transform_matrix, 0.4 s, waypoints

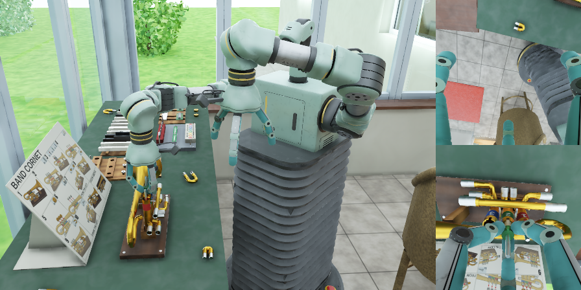R 605 -114 167, -1 0 -100, 93 36 -1, 11, tips 0 -14 146, 11 6 146, -12 6 146. L 516 153 361, 0 0 -100, 0 -100 0, 142, tips 0 82 147, 71 -41 147, -71 -41 147. Base. Camera 1134 663 735, -66 -62 -43, -69 73 0
right matrix: -0.360 0.933 -0.006 0.605 0.933 0.360 0.001 -0.114 0.003 -0.006 -1.000 0.167; gripper: 0.011; thumb: 0.000 -0.014 0.146; index: 0.011 0.006 0.146; middle: -0.012 0.006 0.146
left matrix: 1.000 0.000 -0.001 0.516 0.000 -1.000 -0.001 0.153 -0.001 0.001 -1.000 0.361; gripper: 0.142; thumb: 0.000 0.082 0.147; index: 0.071 -0.041 0.147; middle: -0.071 -0.041 0.147
base: 0.000 0.000 0.000

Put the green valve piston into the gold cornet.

right matrix: -0.357 0.934 -0.006 0.605 0.934 0.357 0.001 -0.114 0.003 -0.005 -1.000 0.157; gripper: 0.000; thumb: 0.000 -0.015 0.146; index: 0.012 0.006 0.146; middle: -0.013 0.006 0.146
left matrix: 1.000 0.000 0.000 0.517 0.000 -1.000 -0.001 0.153 0.000 0.001 -1.000 0.361
